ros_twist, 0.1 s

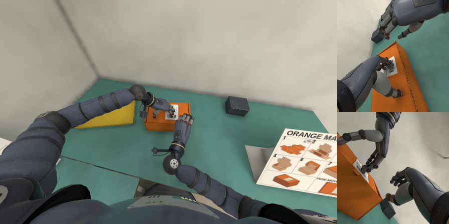R 447 -60 144, 74 -45 -49, 60 13 79, 32, tips 16 23 125, 21 71 126, 4 70 126, -12 71 121, -28 73 109. L 502 66 106, 7 2 -100, -22 98 0, 79, tips 15 0 124, 21 -94 125, 5 -93 125, -13 -95 122, -28 -96 107. Base. Head 5 52. Camera 123 6 630, 62 5 -78, 8 -100 0

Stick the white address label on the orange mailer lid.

right_twist: {linear: {x: 0.009, y: -0.103, z: 0.101}, angular: {x: 0.00, y: 0.00, z: 0.00}}
right_gripper: {position: 0.037}
right_thumb: {thumb_x: 0.000, thumb_y: 0.000, thumb_z: 0.000}
right_index: {index_x: 0.000, index_y: 0.017, index_z: 0.000}
right_middle: {middle_x: 0.000, middle_y: 0.000, middle_z: 0.000}
right_ring: {ring_x: 0.000, ring_y: 0.000, ring_z: 0.000}
right_little: {little_x: 0.000, little_y: 0.016, little_z: 0.000}
left_twist: {linear: {x: -0.002, y: 0.045, z: 0.194}, angular: {x: -0.05, y: 0.06, z: 0.07}}
left_gripper: {position: 0.081}
left_thumb: {thumb_x: 0.000, thumb_y: 0.000, thumb_z: 0.000}
left_index: {index_x: 0.000, index_y: 0.000, index_z: 0.000}
left_middle: {middle_x: -0.002, middle_y: -0.010, middle_z: -0.006}
left_ring: {ring_x: 0.000, ring_y: 0.000, ring_z: 0.000}
left_little: {little_x: 0.000, little_y: 0.000, little_z: 0.000}
cmd_vel: {linear: {x: 0.000, y: 0.000}, angular: {z: 0.00}}
head: {pan: 0.00, tilt: 0.00}
